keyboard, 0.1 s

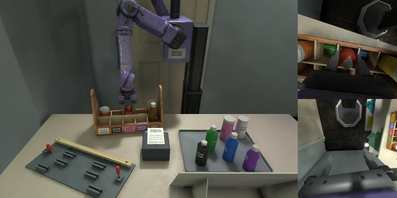R -130 219 1341, 0 100 0, 13 0 -99, 94. L -119 562 872, -2 99 16, 99 0 10, 47. Base. Camera 640, 0 49 87, 100 1 0

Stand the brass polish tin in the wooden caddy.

L> z20
